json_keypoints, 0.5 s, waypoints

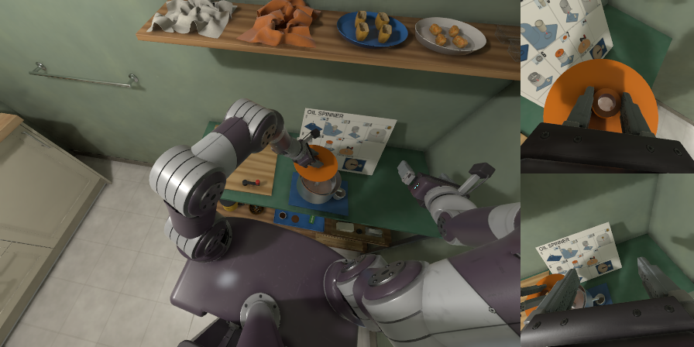R 403 -325 449, 87 -5 -50, -7 -100 -2, 94. L 496 -60 253, 38 -63 -68, -85 -52 1, 43. Base. Camera 4 20 924, 46 16 -87, 32 -95 0
{"right": {"points": [298.8, -318.6, 508.3, 407.1, -268.1, 450.2, 398.7, -381.7, 447.6]}, "left": {"points": [450.8, 15.6, 334.3, 469.5, -76.7, 253.6, 523.2, -43.6, 252.8]}, "base": [0.0, 0.0, 0.000]}

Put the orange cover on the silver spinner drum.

{"right": {"points": [298.7, -318.9, 508.3, 406.9, -268.3, 450.2, 398.7, -382.0, 447.6]}, "left": {"points": [434.4, -15.9, 324.4, 449.9, -107.3, 243.7, 497.2, -83.0, 242.8]}, "base": [0.0, -0.2, 0.000]}
